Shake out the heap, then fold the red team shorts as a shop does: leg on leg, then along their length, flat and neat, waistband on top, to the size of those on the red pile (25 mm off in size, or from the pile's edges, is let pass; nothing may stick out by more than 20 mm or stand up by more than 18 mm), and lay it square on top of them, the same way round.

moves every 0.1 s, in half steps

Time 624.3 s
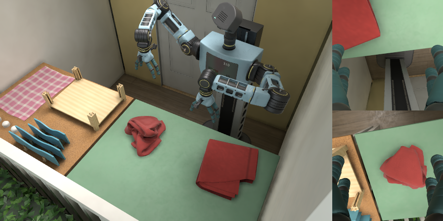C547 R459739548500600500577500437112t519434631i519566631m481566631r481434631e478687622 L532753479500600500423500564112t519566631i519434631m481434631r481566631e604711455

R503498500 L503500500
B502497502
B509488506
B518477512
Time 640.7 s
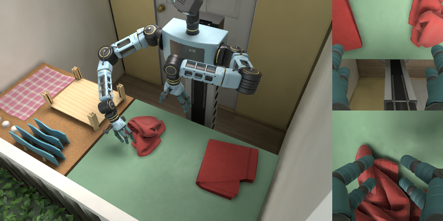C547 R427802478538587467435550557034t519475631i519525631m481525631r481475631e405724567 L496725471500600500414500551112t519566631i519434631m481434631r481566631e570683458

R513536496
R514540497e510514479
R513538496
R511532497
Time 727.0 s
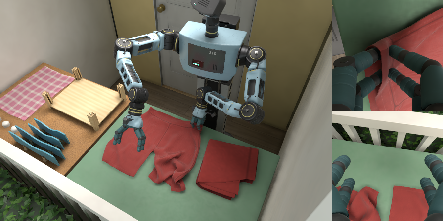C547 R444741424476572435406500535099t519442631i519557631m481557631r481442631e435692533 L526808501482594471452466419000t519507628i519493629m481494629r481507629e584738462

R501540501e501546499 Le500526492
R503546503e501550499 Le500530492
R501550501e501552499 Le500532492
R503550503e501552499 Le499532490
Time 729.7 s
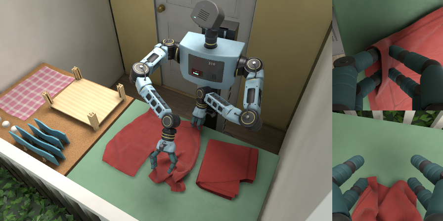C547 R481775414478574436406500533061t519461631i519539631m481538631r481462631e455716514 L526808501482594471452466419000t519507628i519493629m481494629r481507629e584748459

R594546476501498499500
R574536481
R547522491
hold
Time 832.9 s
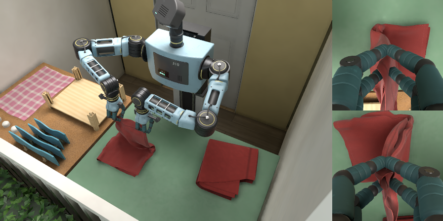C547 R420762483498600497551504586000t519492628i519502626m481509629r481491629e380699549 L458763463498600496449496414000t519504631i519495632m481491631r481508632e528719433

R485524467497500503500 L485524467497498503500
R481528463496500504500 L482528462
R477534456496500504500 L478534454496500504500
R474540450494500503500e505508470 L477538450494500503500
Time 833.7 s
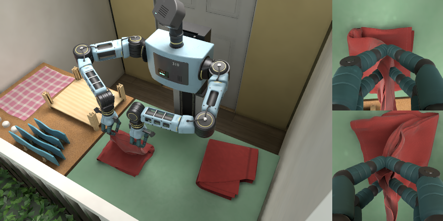C547 R412774469495600493551509586000t519492628i519502626m481509629r481491629e382703540 L450775448496600493449492414000t519504631i519495632m481491631r481508632e527722434

R470552443493500504500 L473552443494500506500
R471552444493500504500 L471552444493500504500
R471552444 L471554444
R473554446494500503500 L473554446494498503500
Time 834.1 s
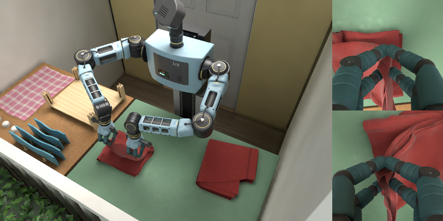C547 R407782460494599490550512585000t519492628i519502626m481509629r481491629e384707534 L445783439494599490450488414000t519504631i519495632m481491631r481508632e524724436

R471556447496498504500 L474556444496498504500
R471556447496498504500 L475556446496498504500
R473556449496498504500 L475556449
R474556450494500503500 L477554450496498504500
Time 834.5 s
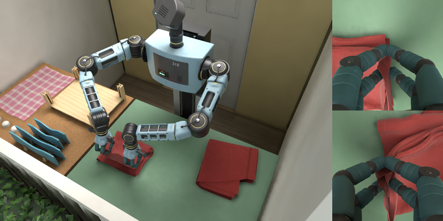C547 R403791451492599488549514586000t519492628i519502626m481509629r481491629e387711527 L441792431493599489450487414000t519504631i519495632m481491631r481508632e521727438

R477552456494500503500 L478550454
R478548460 L481546460
R482540467 L485542467497500503500
R486534471497500503500 L486536471497500503500
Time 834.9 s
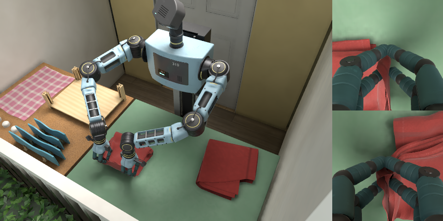C547 R399800444492599487549516586000t519492628i519502626m481509629r481491629e391716522 L437800424492599487451485414000t519504631i519495632m481491631r481508632e516729442

R489528477 L489528477
R490522481 L493522482496498501500
R495514489 L496514490
hold
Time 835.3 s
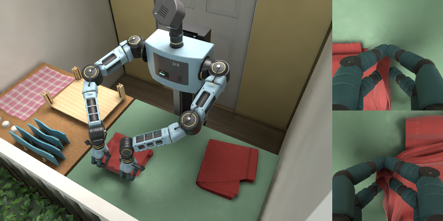C547 R397804441491599486549517585000t519492628i519502626m481509629r481491629e393719519 L435804421492599486452484414000t519504631i519495632m481491631r481508632e513730445

R501502499 L501502499499500501500
hold
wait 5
L504498501
hold
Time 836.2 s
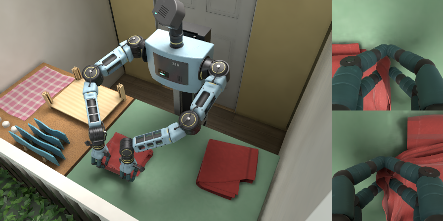C547 R397804441491599486549517585000t519492628i519502626m481509629r481491629e393719519 L435804420491599486452483414000t519504631i519495632m481491631r481508632e512731445

hold
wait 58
R506508494496500501500 L503506492497502500500
R507518487493502501500 L503516483494504503500
R509528480491502503500 L505526476494504503500
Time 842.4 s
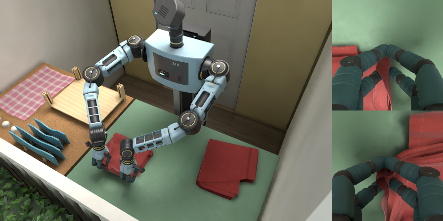C547 R397806439491598484549519585000t519492628i519502626m481509629r481491629e394720518 L435806419491598484451482415000t519504631i519495632m481491631r481508632e512731445

R506530477t500515492i500480487m500472483r500528483 L506528475493504504500i500536473r500465475
R505524482t500512494i500484490m500476486r500525486 L505524479t500483489i500527481m500528483r500472482
R503514486497500503500t500511495i500485492m500478488r500523488 L502516484t500496496i500510493m500512494r500488494
R502504490t500507497i500491495m500484492r500517492 L500506489496500501500t500508500i500493498m500496499r500504499
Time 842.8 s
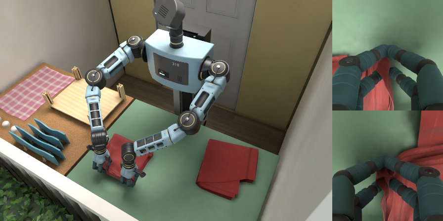C547 R398810436489598482550521584000t519492628i519502627m481509629r481490630e397723516 L435810415489598482450479416000t519506630i519495631m481491631r481509632e512732446

R499500493494500503500t500498501i500504501m500497498r500503498 L500500492t500506500i500493499m500497499r500503499
R497498494494500503500t500492502i500513504m500507501r500494501 L500498494494500503500t500510501i500489500m500491500r500509499
R497496494494500503500t500490503i500516504m500511502r500490502 L499496496494500503500t500506501i500492501m500492501
R497496494496500504500t500491502m500512502r500489501 L499496496493500504500t500508500i500492500m500488500r500508500
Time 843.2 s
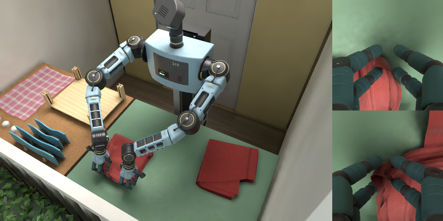C547 R397810435488597479549524584015t519483631i519515630m481516631r481483631e397723516 L435810414488597480450477417015t519516631i519485631m481484631r481517631e511732447

R497494494494500503500t500493501i500509501r500490501 L499494496i500494500m500489500
R499494496493500504500t500495500i500507500m500506500r500494500 L499494496496500504500t500506500i500493500m500488500r500505500
R499494496493500504500t500495500i500506500m500504500r500496500 L500494494496500504500t500506500i500493500m500489500r500505500
R499494496t500495500i500506500m500504500r500497500 L499496493493500504500t500506500i500494500m500490500r500505500
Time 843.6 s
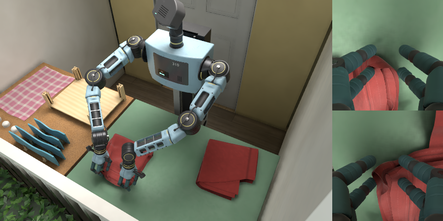C547 R396809434486596476549528583031t519476631i519523631m481523631r481475631e396723516 L434809413486596477451473417031t519524631i519477631m481471631r481523631e512732446

R497494494496500504500t500495500i500506500m500505500r500496500 L499496493493500504500t500506500i500494500m500491499r500506500
R499494493494500503500t500495500i500505500m500505500r500496500 L497496494493500504500t500505500i500495500m500493500r500505500
R497494494493500504500t500495500i500505500m500505500r500495500 L499494496t500506500i500494500m500492500r500507500
R499494496493500504500t500495500i500505500m500505500r500495500 L499494496494500503500m500494500r500505500
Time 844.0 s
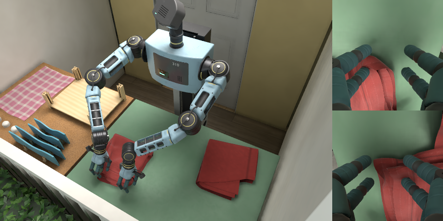C547 R396808433485595473548531582043t519470631i519529631m481529631r481471632e396722516 L433808412485595474451470418044t519531631i519470631m481464630r481530631e512732446

R499492496t500495500i500505500m500505500r500495500 L499492496494500503500t500505500i500495500m500494500r500505500
R499486496496500504500i500504500m500504500 L500486497493500504500t500503500m500496500
R499478496494500503500t500497500i500504500m500505500r500496500e497486497 L500480497t500503500i500496500m500496500r500504500
R501466499493500504500 L501466499494500506500m500498501
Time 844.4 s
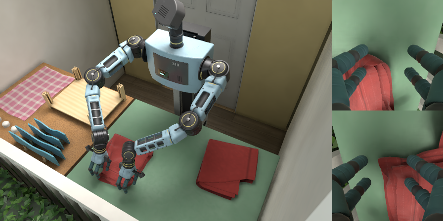C547 R395806432483594471548534581052t519466631i519534631m481534631r481466631e396721516 L433806411483594471452467419052t519535631i519466631m481460630r481534631e513731445

R503452503t500496500i500505500m500505500r500495500 L504452501t500504500i500495500r500504500
R507432507494500503500 L510432504493500504500m500502501
R515414510494500503500t500495500i500505500m500505500r500495500 L515414510494500503500t500505500i500495500m500501500r500505500
R522400517494500503500 L522398515494500503500
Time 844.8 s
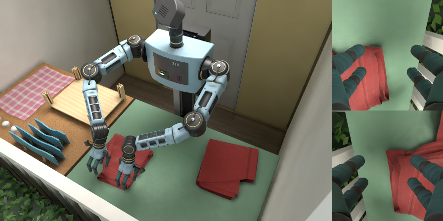C547 R396796432481593467547537580061t519461631i519539631m481539631r481461632e392716519 L434796411481593468453463420062t519539631i519461631m481460631r481538631e517728441

R529396522496500504500 L528396520496500504500
R524420519 L524420519497500503500
L515452513
R508480506500500500500 L508480506
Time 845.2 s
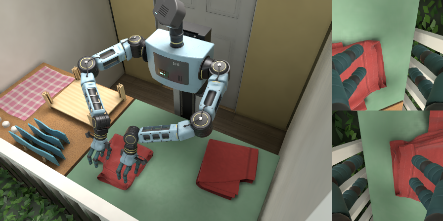C547 R399784435480592466547540579064t519460631i519540631m481540631r481460632e389710523 L437784414480592466453461421064t519540631i519460631m481460631r481540631e524722436

hold
R501498501
hold
hold
